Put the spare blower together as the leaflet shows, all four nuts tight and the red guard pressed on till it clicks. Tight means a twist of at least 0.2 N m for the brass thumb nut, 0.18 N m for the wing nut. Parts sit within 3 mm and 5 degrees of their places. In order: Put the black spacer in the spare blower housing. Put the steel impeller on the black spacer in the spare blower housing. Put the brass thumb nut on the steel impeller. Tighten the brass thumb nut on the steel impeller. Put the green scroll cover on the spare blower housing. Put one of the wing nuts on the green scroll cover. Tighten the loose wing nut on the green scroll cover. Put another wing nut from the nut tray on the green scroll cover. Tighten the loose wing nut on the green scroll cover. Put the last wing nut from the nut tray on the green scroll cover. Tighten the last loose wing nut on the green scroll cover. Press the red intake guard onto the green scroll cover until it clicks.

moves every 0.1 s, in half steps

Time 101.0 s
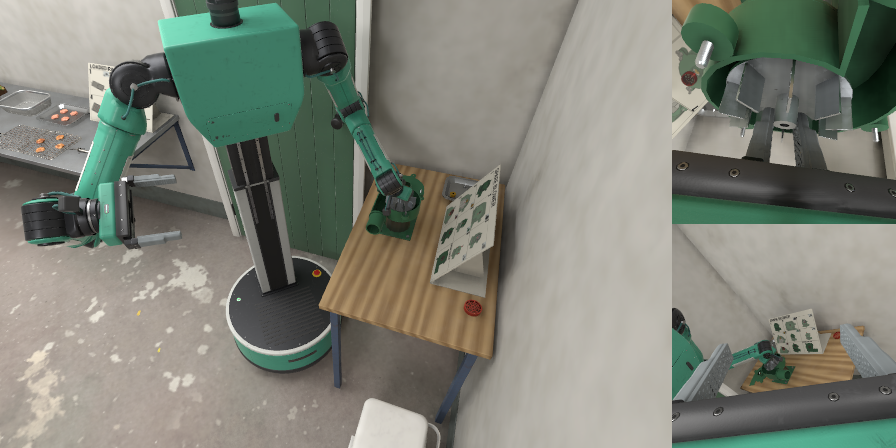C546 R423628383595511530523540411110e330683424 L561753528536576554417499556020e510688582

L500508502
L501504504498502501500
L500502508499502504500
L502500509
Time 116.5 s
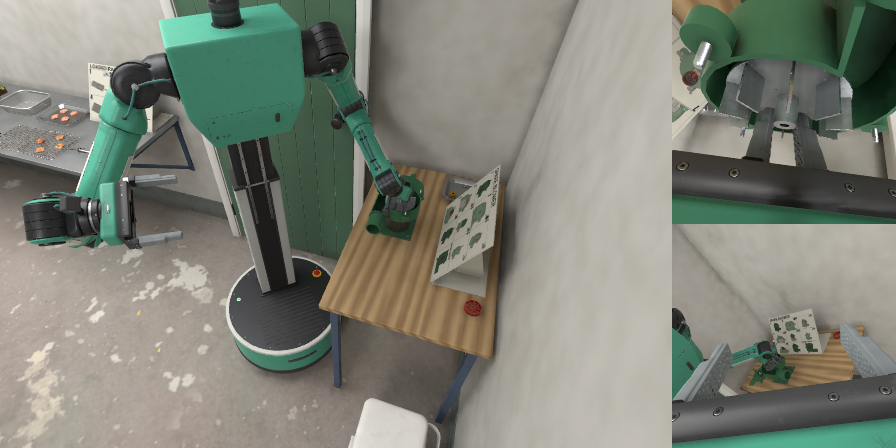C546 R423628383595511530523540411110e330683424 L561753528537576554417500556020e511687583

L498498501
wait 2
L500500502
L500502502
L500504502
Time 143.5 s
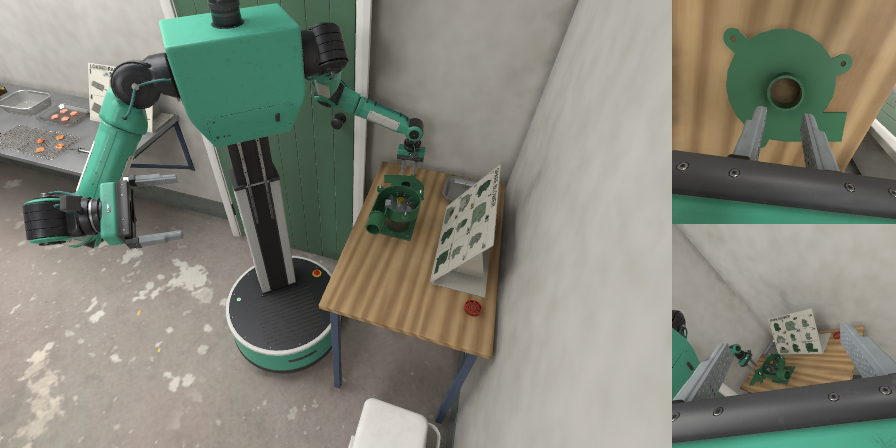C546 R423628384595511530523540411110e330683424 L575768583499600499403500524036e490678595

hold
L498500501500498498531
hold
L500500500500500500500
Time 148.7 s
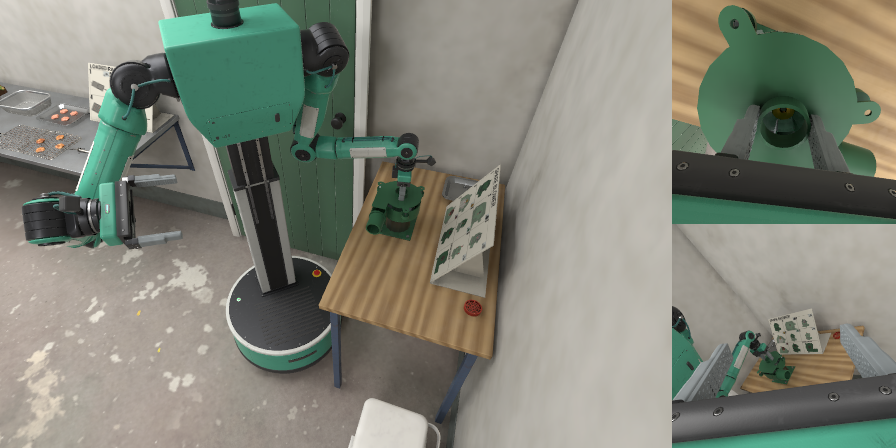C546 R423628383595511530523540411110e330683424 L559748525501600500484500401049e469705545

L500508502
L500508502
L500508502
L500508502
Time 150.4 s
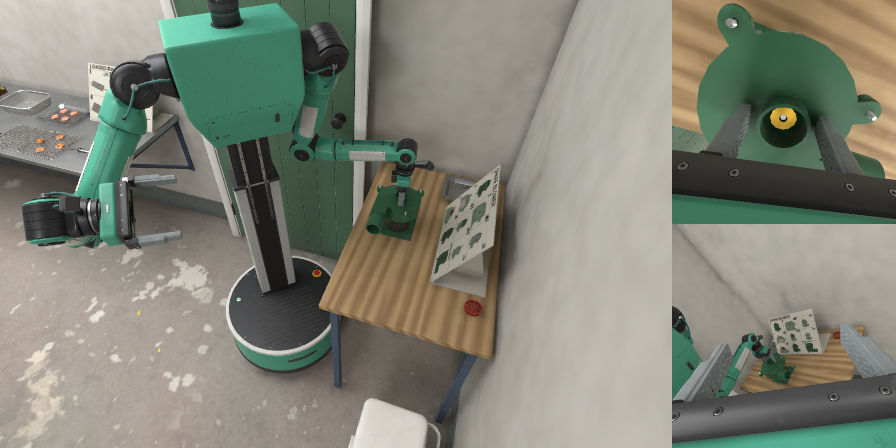C546 R423628383595511530523540411110e330683424 L559753525501600501484501401066e468705545

L501472502
L506452508
L523446524501500496500e521504509
L545452543503502488500e528502519
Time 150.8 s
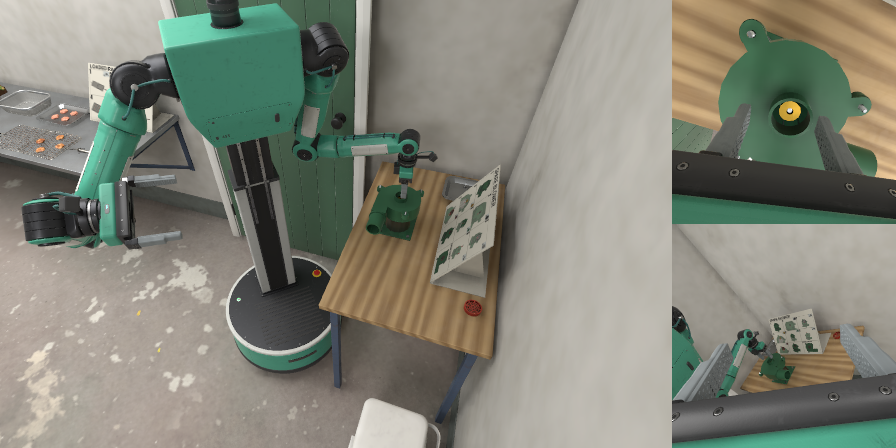C546 R423628383595511530523540411110e330683424 L563744528503600501484502401066e470705546

L571466564508502475500
L588484578513502462500
L590502581515504454500
L587514578515504452500
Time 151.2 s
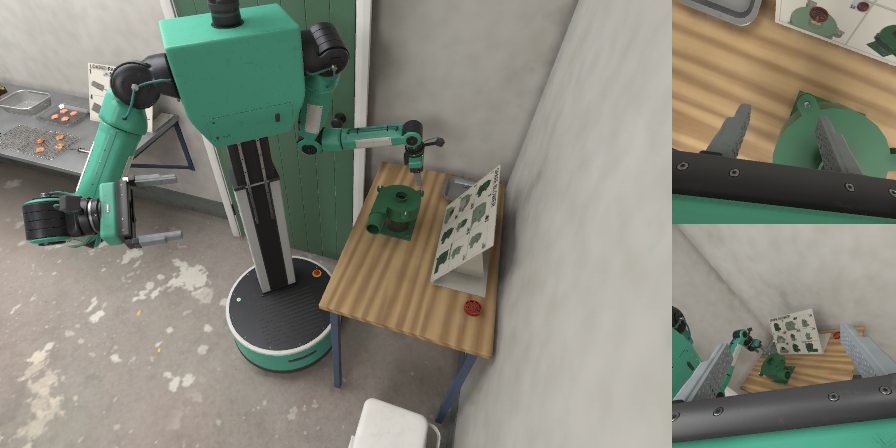C546 R423628384595511530523540411110e330683424 L581741544530595509484515402066e473703554

L587532578513504462500
L588546582510504476500
L579560576501504504500
L568570571491502529500
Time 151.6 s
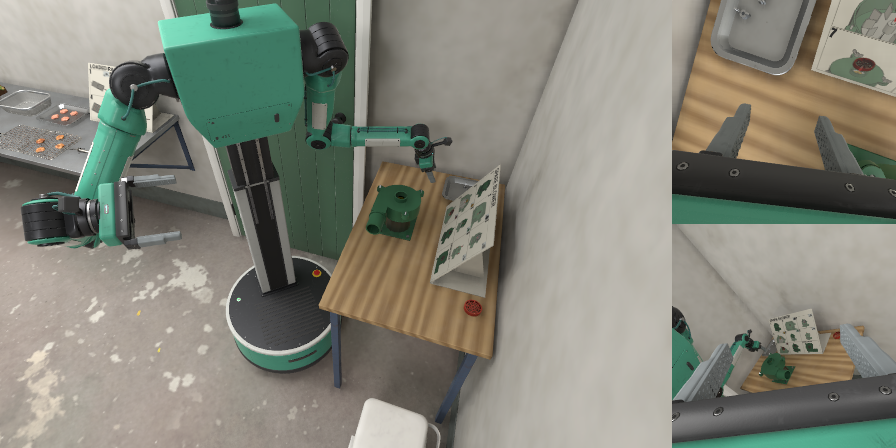C546 R423628383595511530523540411110e330683424 L598752560537592512482520404066e481702560

L558570561488502542500
L549566555487504546500
L549566555486504542500
L551566555488504534500
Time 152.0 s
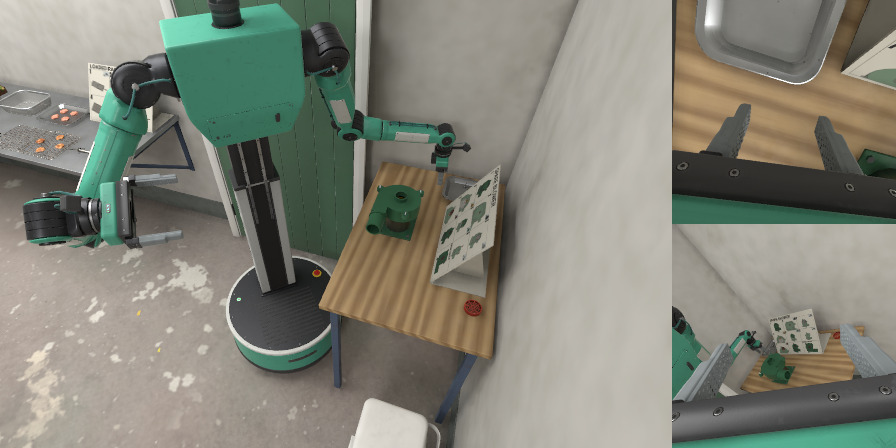C546 R423628384595511530523540411110e330683424 L609767572507600502476503403066e510698567

L542552547493502521500
L531534534498500510500
L512516519501500502500
hold
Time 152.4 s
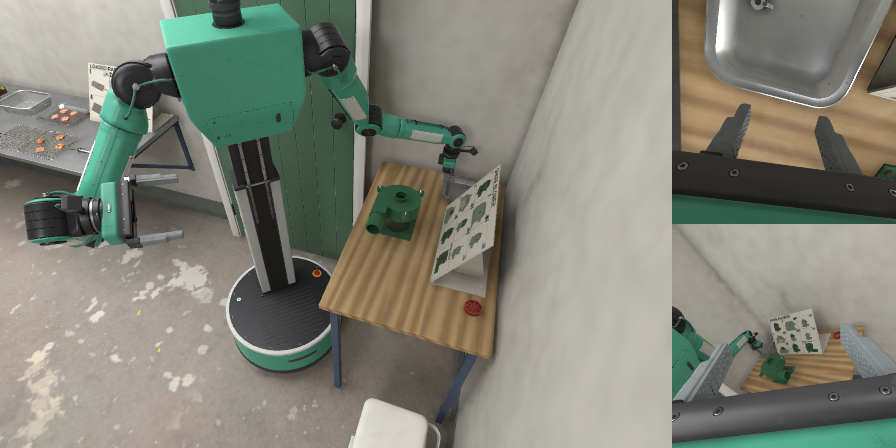C546 R423628384595511530523540411110e330683424 L615773578500600500475500403066e526693566

L495498503
hold
B500501499
B498509496
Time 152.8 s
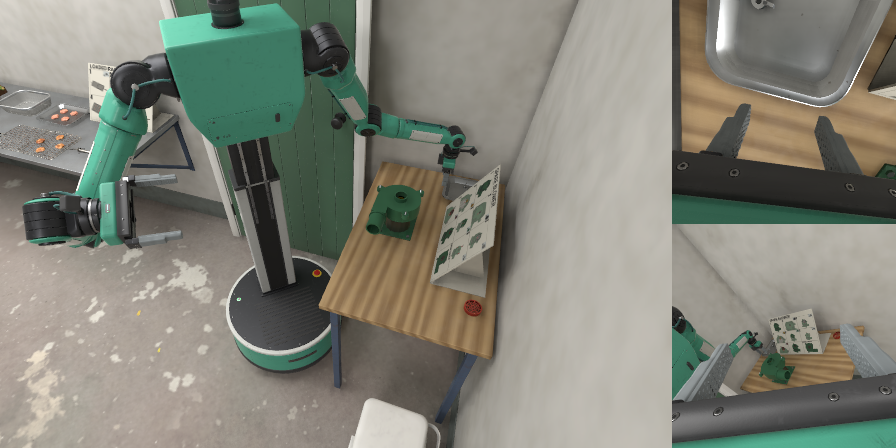C546 R423628384595511530523540411110e330683424 L615773578500600500475500403066e526693566

B496523489
B494538482
B493549477
B491556475
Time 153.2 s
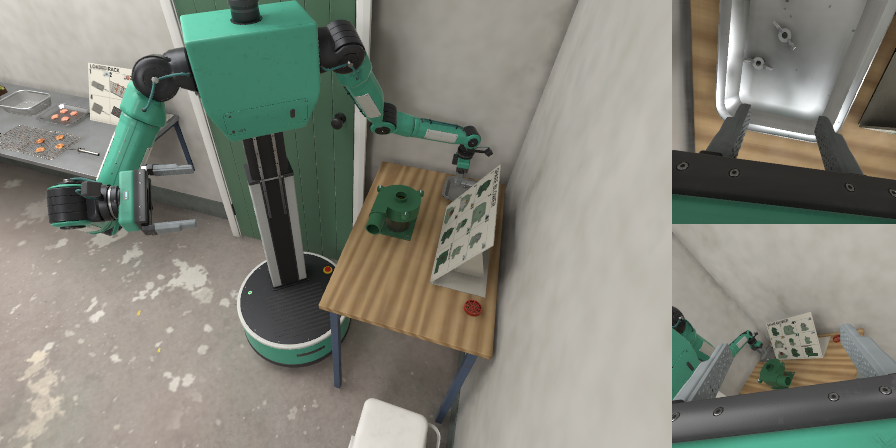C546 R431628393596511524518540410110e339683436 L634773576500600500470500405066e541693569

B491557474
B492553475
B493546478
B494534484
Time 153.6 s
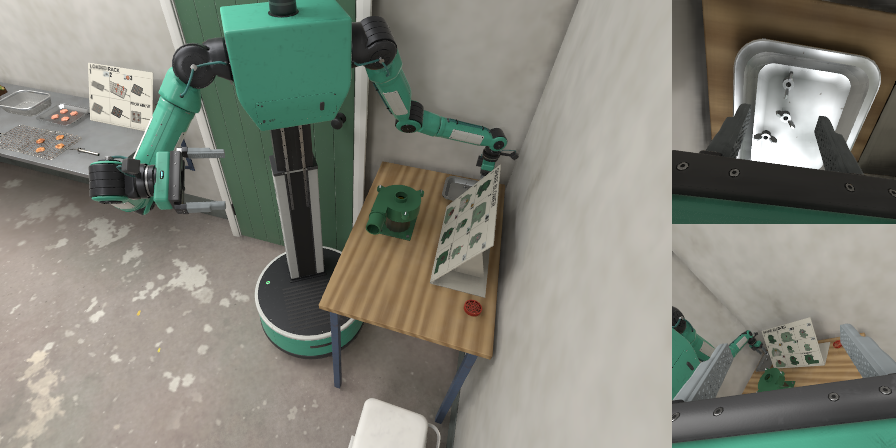C546 R442628404598511517512540409110e353684454 L657774573500600500463500407066e565693572

B497519491
hold
hold
hold
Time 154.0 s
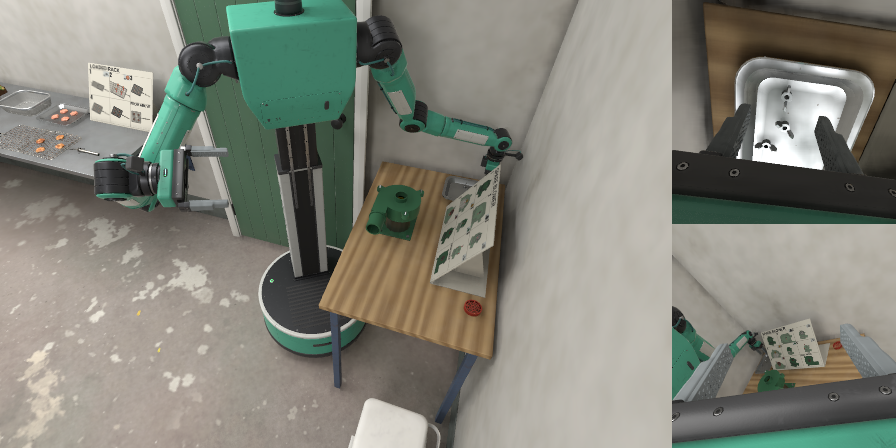C546 R442628405598511516511540409110e356684458 L659773572500600500462500407066e569693573

hold
hold
hold
hold
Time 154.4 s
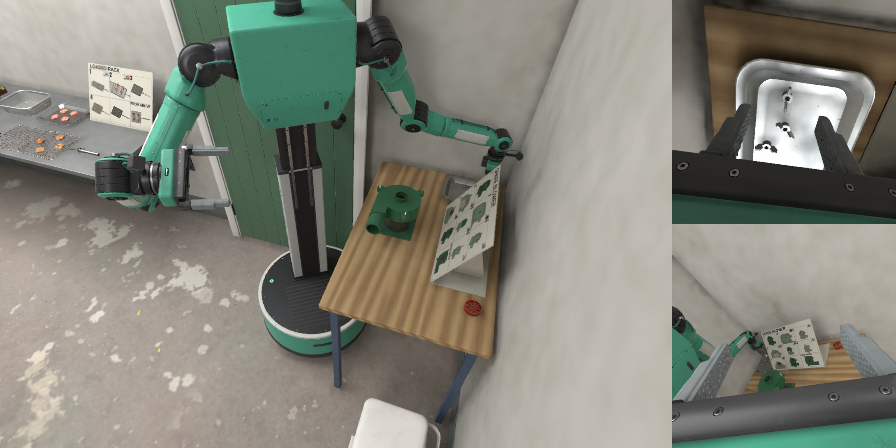C546 R443628406598511517511540409110e356683458 L660774572500600500462500407066e570693572

hold
hold
L498498502500500500460
L500498502500500500460
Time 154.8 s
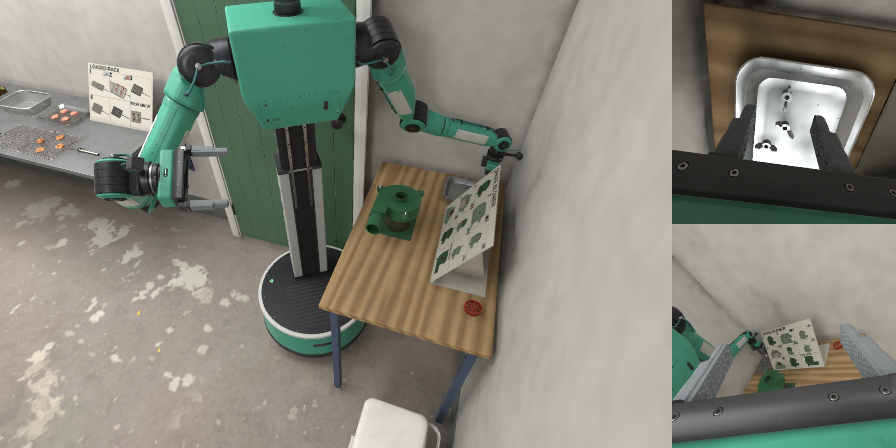C546 R443628405598511517511540409110e356683458 L659773572500600500462500407046e570693572

L500498502500500500460
L498498502500500500477
hold
L498498500
hold
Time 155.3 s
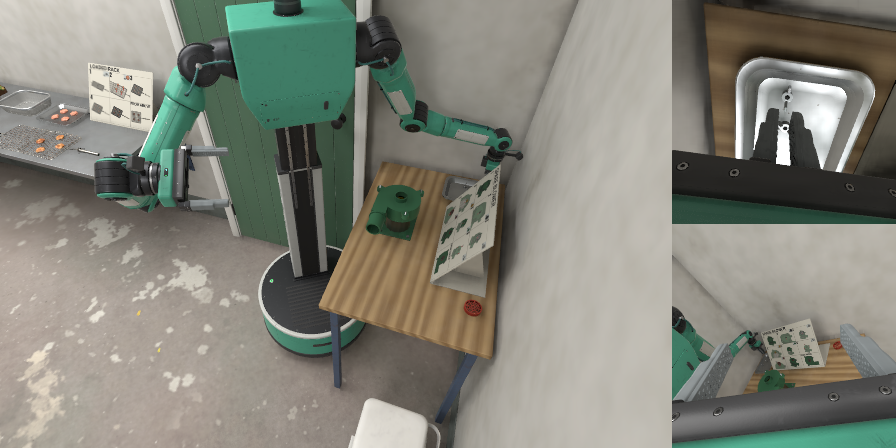C546 R443628406598511517511540409110e356683458 L659773572500600500462500407012e570693572

hold
L500510500
L500530498
L498542496500502498500
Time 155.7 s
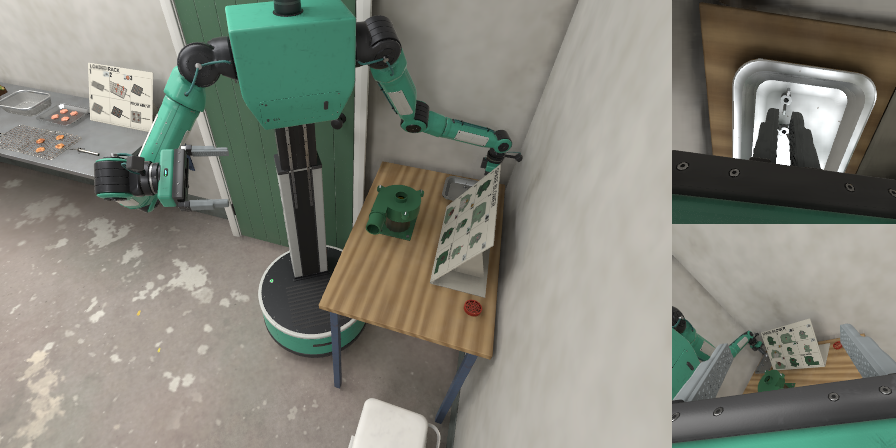C546 R443628406598511517511540409110e356683458 L660776571500600500462500407012e571693571

L498542496
L498536498
L500526500
L500516502
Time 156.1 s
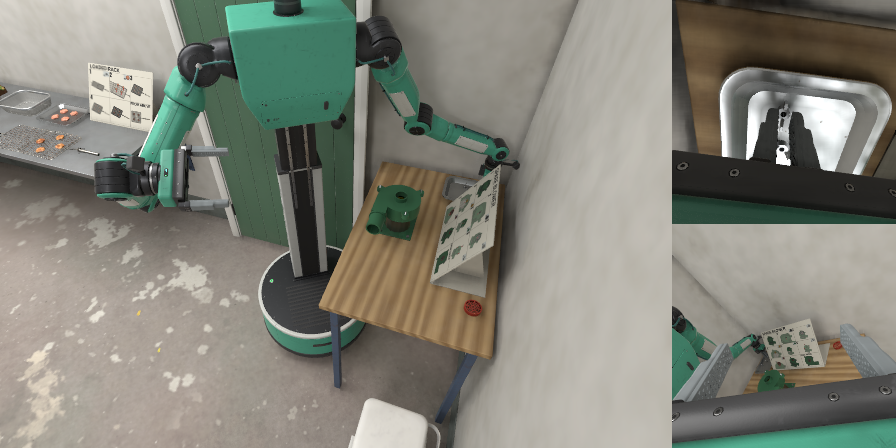C546 R443628405598511517511540409110e356683458 L660784571500600501462501408012e574693568

L498506500
hold
L498498502
hold
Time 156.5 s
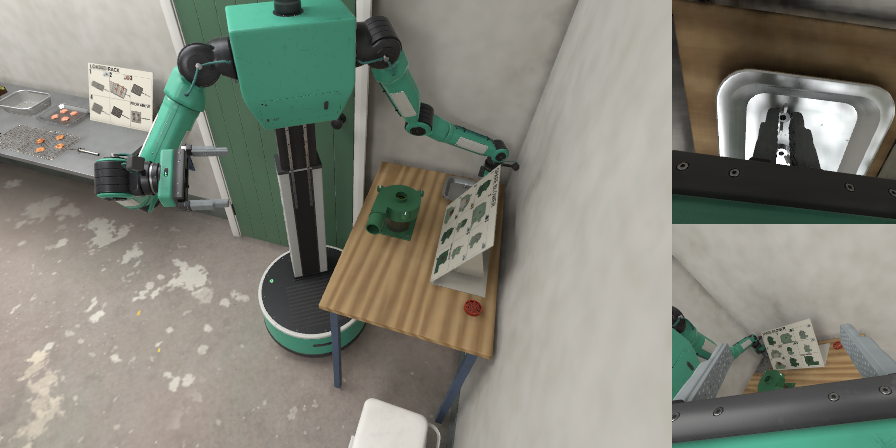C546 R443628406598511517511540409110e356683458 L660785571501600501462501408012e574693567

L500498502498500500488
hold
L498498502500500500500
hold
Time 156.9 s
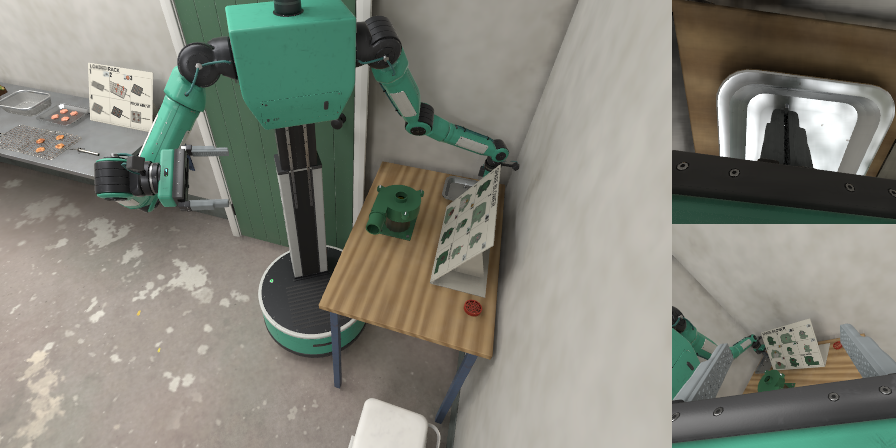C546 R443628406598511517511540409110e356683458 L660785571500600500462500408003e574693567

hold
hold
L500488500
L498468500
L490448499500498496500
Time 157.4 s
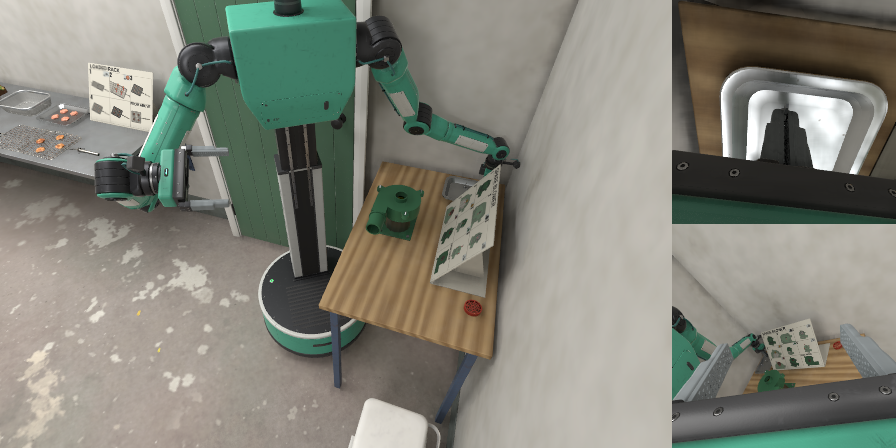C546 R443628405598511517511540409110e356683458 L660781570501600500462501408003e573693569

L476430498503494492500
L460422496506492482500
L448418493507488469500e373528530
L437416490507486465500e364526519
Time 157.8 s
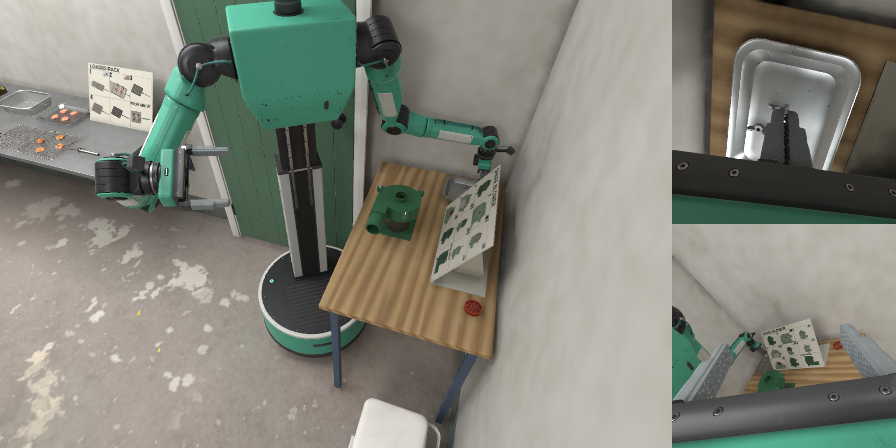C546 R443628406598511517511540409110e356683458 L653767569514599505468509406003e553697576

L427414487505486472500e374518512
L417418484499486494500
L411428484490486519500
L407438481487486533500
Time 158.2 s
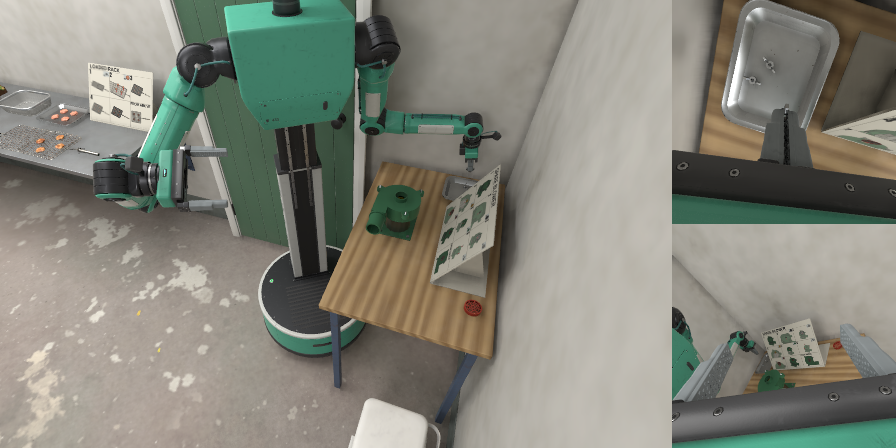C546 R442628405598511517511540409110e356684458 L633748565516599505479508403003e533699578

L407448481489488535500
L417464482491490527500
L439486486495494516500
L463500492497496506500
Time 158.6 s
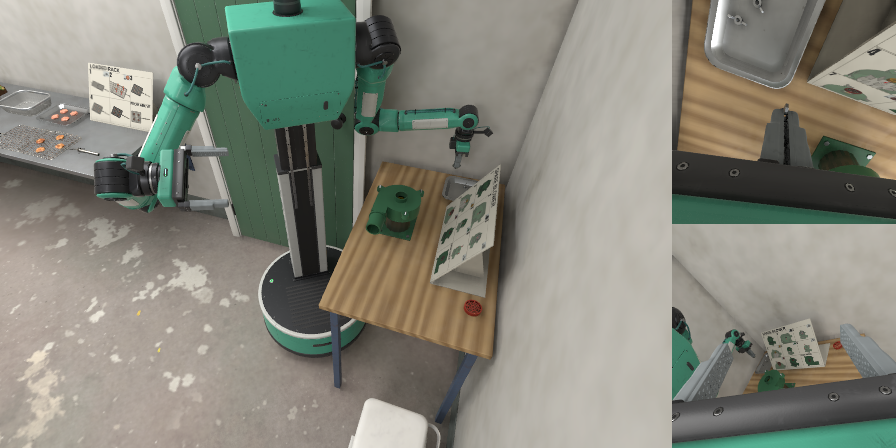C546 R443628405598511517511540409110e356684458 L619743562501600501484501401003e527699579

hold
hold
hold
hold
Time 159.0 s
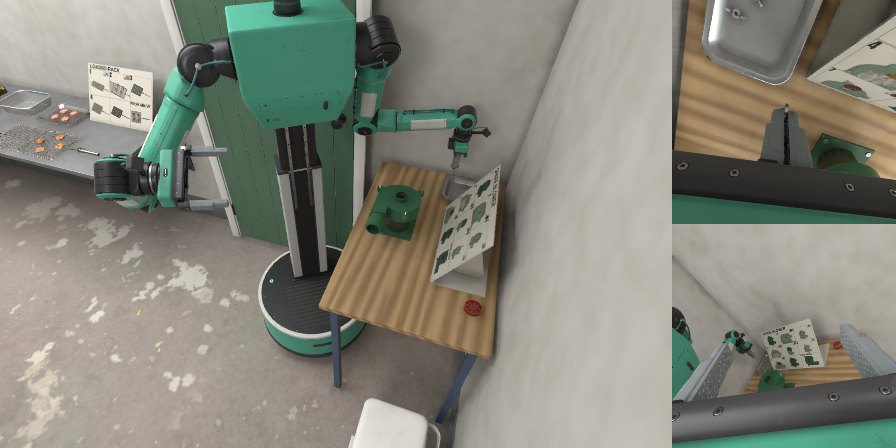C546 R443628405598511517511540409110e356684458 L617743561501600500485500401003e525699579

hold
B500494500
B500484500
B501472501
B501461501
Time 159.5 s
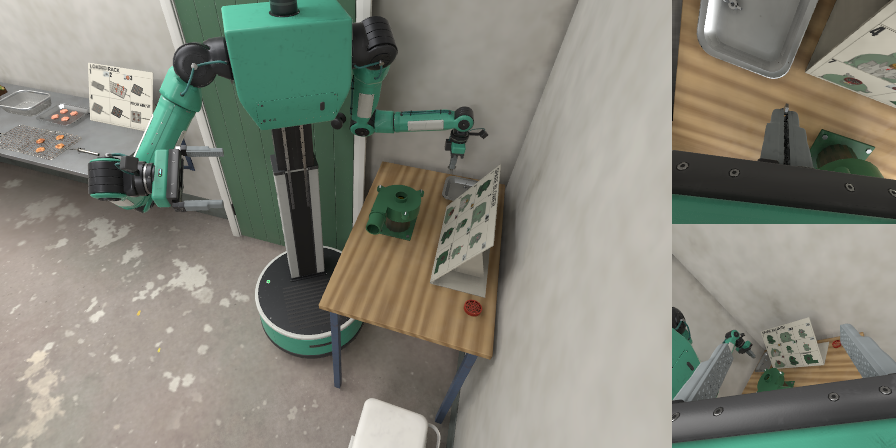C546 R438627404598511517511540409110e350684456 L612744560500600500485500401003e519699577

B501451501
B501444501
B501438502
B501435502
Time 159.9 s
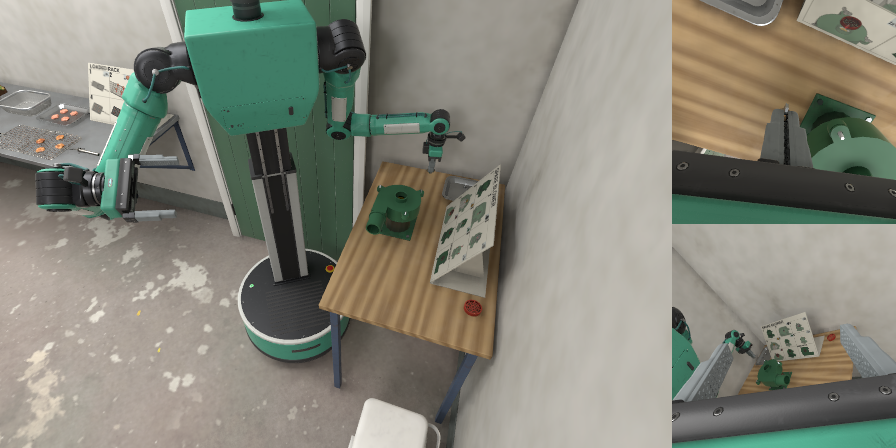C546 R415628397598511517511540409110e328684449 L588743554501600500486500401003e496699571

B502434502
B502434501
B501437501
B501443501
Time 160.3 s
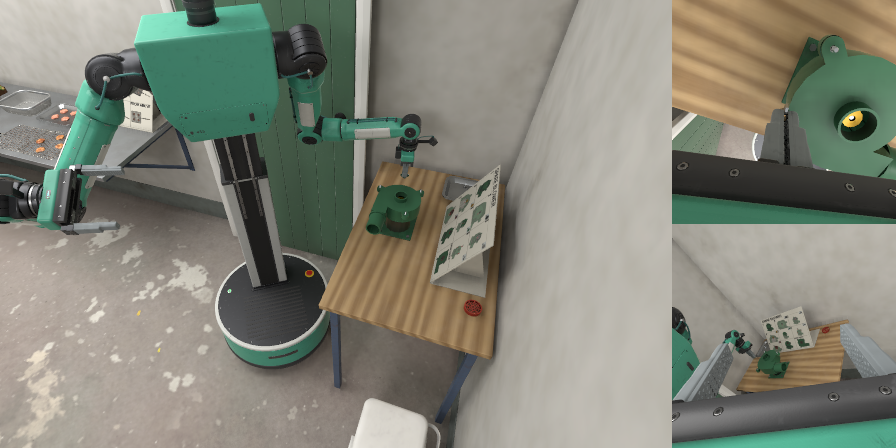C546 R388628389598511517512540409110e302684441 L561743547501600500486501401003e470699563

B501449501
B501459501
B501469501
B501481501
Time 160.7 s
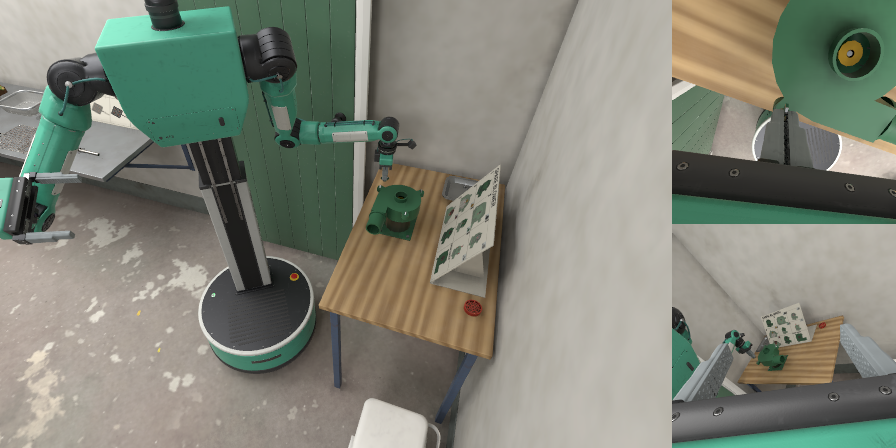C546 R370628384598511518512540409110e285684436 L543742542501600500486501401003e452699559

hold
hold
hold
hold
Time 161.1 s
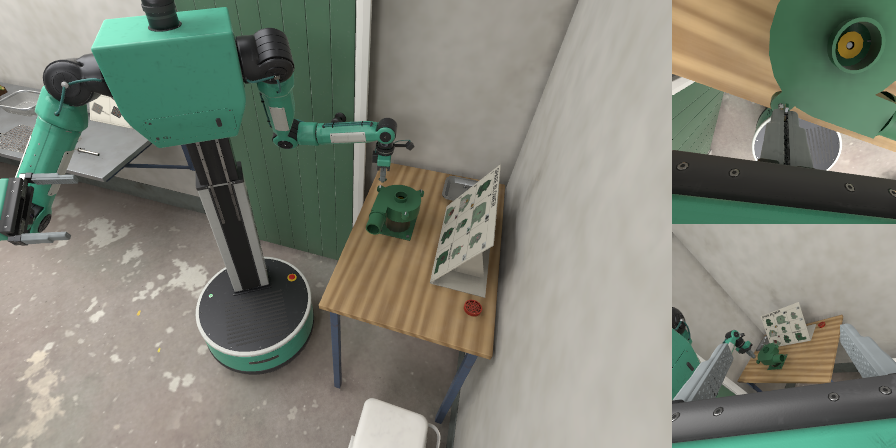C546 R370628384598511518512540409110e283684435 L542743542501600500486500401003e451699558

hold
hold
hold
hold
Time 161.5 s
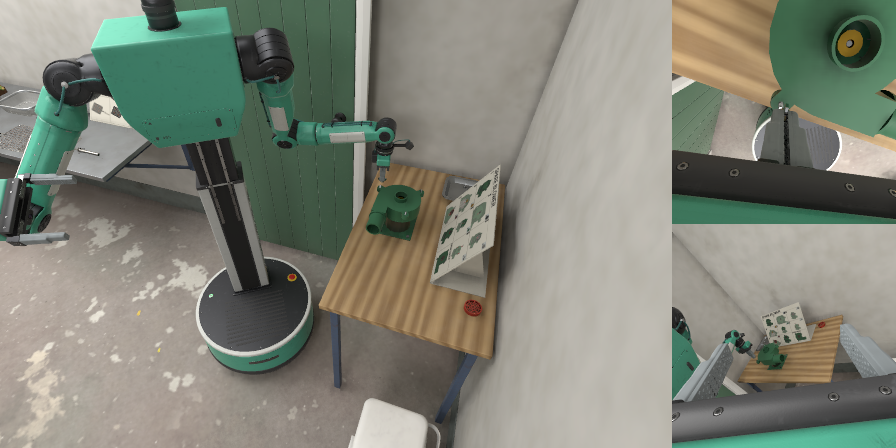C546 R369628384598511518512540409110e283684435 L542743542501600500486500401003e450699558

hold
hold
hold
L498502502
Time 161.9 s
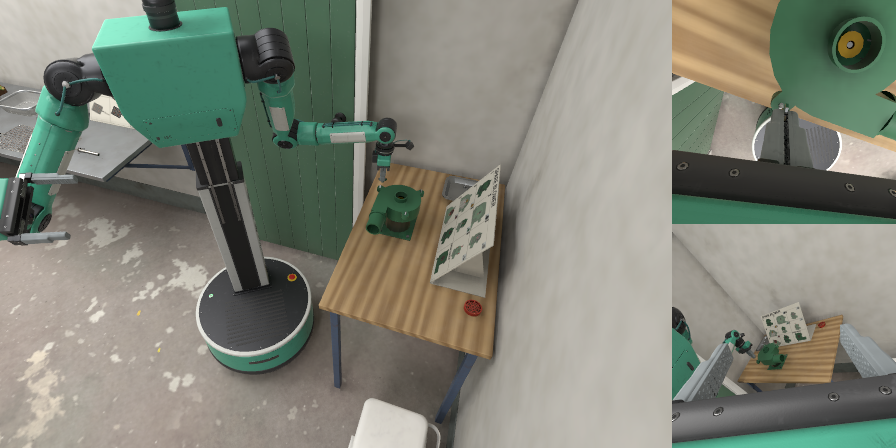C546 R370628384598511518512540409110e283684435 L542743542501600500486500401003e450699558

L498506504
L495508506
L495508506
L497510506
